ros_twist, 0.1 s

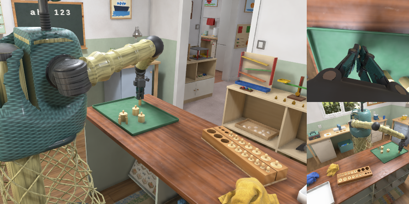R 744 296 73, 0 -1 -100, -21 -98 1, 5. Base. Camera -284 -1191 727, 57 74 -36, 80 -60 3

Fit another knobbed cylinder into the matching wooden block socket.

twist: {linear: {x: -0.009, y: -0.001, z: 0.069}, angular: {x: 0.00, y: 0.00, z: 0.00}}
gripper: {position: 0.000}
cmd_vel: {linear: {x: 0.000, y: 0.000}, angular: {z: 0.00}}
